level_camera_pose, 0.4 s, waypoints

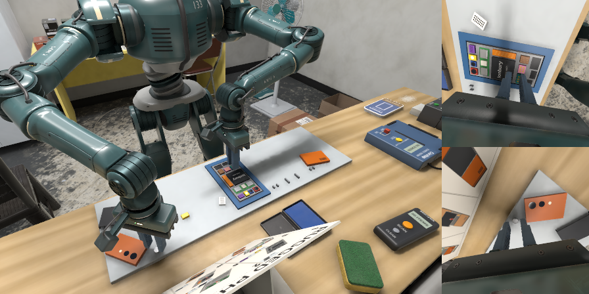R -146 489 290, 0 100 1, -97 0 25, 22. L 34 483 547, 5 100 -8, -45 9 89, 18. Base. Camera 533, 0 61 79, 100 1 0
R463622322500600501403500525022 L508621387505600492455509589018 B500500500

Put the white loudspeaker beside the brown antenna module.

L501620362501600499489502599018
